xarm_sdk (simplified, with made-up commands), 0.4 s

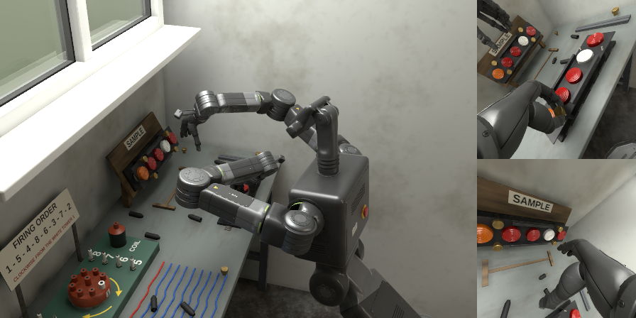R 620 -119 234, 0 0 -100, 87 -50 0, 96, tips 15 -15 121, 21 109 123, 4 109 124, -12 109 120, -28 106 101. L 368 -82 87, 0 0 -100, -96 29 0, 16, tips 15 -29 124, 24 -59 125, 6 -61 125, -10 -43 56, -22 -42 51. Base. Camera -294 1261 1132, 39 -77 -51, -88 -47 2
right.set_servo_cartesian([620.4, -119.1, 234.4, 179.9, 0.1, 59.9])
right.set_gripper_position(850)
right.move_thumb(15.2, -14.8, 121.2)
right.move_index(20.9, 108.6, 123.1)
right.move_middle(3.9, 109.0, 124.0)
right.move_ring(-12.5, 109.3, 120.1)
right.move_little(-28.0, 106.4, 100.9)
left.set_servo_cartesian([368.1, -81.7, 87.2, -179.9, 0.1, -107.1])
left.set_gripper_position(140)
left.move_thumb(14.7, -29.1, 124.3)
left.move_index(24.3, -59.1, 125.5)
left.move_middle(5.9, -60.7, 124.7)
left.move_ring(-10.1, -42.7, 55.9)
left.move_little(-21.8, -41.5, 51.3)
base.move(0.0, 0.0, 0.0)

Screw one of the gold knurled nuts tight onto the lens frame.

right.set_servo_cartesian([620.5, -119.0, 234.3, 179.9, 0.2, 59.9])
right.move_thumb(15.0, -15.4, 121.5)
right.move_index(21.0, 109.4, 122.3)
right.move_middle(4.0, 109.3, 124.6)
right.move_little(-28.1, 108.1, 100.1)
left.set_servo_cartesian([367.7, -81.1, 76.3, -179.9, 0.1, -107.2])
left.set_gripper_position(8)
left.move_thumb(15.9, -42.6, 120.8)
left.move_index(22.2, -51.1, 123.1)
left.move_middle(5.7, -55.6, 122.6)
left.move_ring(-10.6, -42.2, 56.0)
left.move_little(-21.2, -41.1, 52.2)
base.move(-0.1, 0.1, 0.0)
